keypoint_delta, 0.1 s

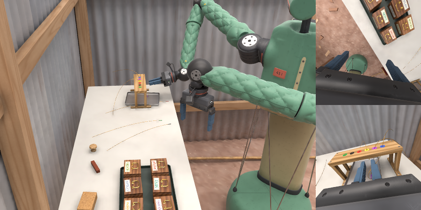R -39 837 1786, -97 23 -8, -8 0 100, 16. L 146 647 1032, 0 100 0, -76 0 65, 110. Camera 1740, 0 49 87, 100 0 0

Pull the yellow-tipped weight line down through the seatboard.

R481514498506520501506520501 L499501500499499501499499501
